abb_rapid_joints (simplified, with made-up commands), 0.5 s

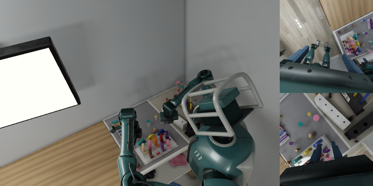R joints 48 91 -66 138 59 -91 128, 291 -410 173, 9 -37 -92, -98 -22 0, 33. L joints 109 7 -85 84 108 -99 80, 415 -39 385, 0 0 -100, 0 -100 0, 110. Torso joints 462. Base. Camera 156 614 1253, 22 -75 -62, -98 -18 -13
T_ROB_R: MoveAbsJ [47.9,90.8,-65.9,138.0,58.7,-91.1,127.9], v10, fine, tool0;
T_ROB_R: g_MoveTo 33.4;
T_ROB_L: MoveAbsJ [109.0,7.3,-84.7,84.5,108.2,-99.2,79.6], v10, fine, tool0;
T_ROB_L: g_MoveTo 110.0;
Set_torso [461.7];
Set_base [0.0,0.0,0.0];

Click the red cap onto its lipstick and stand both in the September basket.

T_ROB_R: MoveAbsJ [48.8,121.0,-72.0,124.3,83.5,-53.7,56.5], v300, fine, tool0;
T_ROB_L: MoveAbsJ [109.0,7.3,-84.6,84.3,108.3,-99.3,79.5], v10, fine, tool0;
Set_torso [460.8];
Set_base [0.0,0.1,0.0];
